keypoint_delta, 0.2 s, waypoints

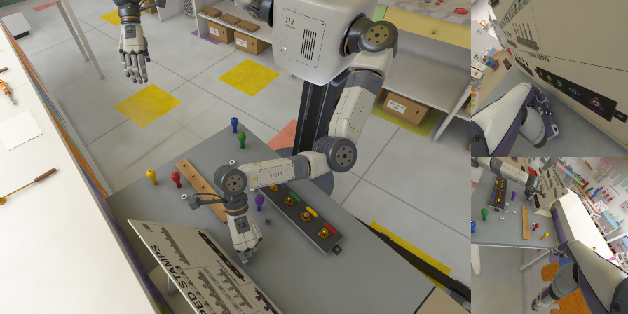R -327 525 826, 0 100 0, 7 0 -100, 96, tips 15 -12 123, 21 106 124, 4 106 125, -13 107 122, -28 104 102. L -24 782 304, 0 100 0, -31 0 95, 4, tips 18 -33 106, 19 -59 108, 7 -44 71, -10 -40 63, -21 -40 57. Base. Camera 1638, -4 77 63, 100 5 0

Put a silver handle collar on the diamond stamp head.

R500500500r500500500 L499500500502500496499500504t500497498i501505498m500500498r500500498l501499498 B500500500
